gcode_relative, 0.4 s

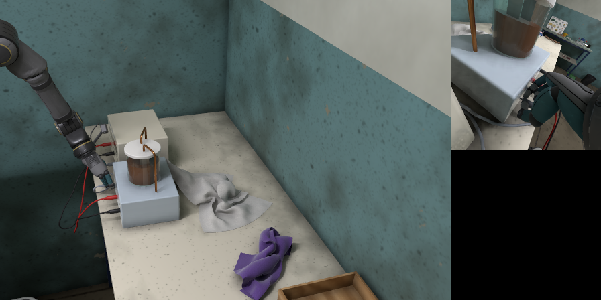R 489 -54 31, 41 4 -91, 9 -100 0, 2, tips 11 28 90, 15 49 92, 6 38 52. Base. Camera 408 -1261 836, 29 82 -50, 95 -31 4

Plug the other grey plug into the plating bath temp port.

G91 G1 X-19.4 Y0.5 Z-3.1 A0.0 B0.0 C0.0 S10.1
M100 (thumb) -1.2 -6.2 0.8
M100 (index) -0.5 3.5 0.2
